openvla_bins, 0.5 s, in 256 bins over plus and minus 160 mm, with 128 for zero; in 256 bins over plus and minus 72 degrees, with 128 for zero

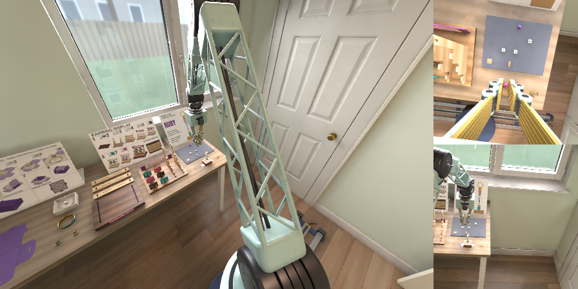R -132 -17 1036, -1 79 62, 78 -38 50, 14. Base. Camera 790, 0 -80 -60

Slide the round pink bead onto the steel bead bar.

167 150 119 128 128 128 0 128 128 128
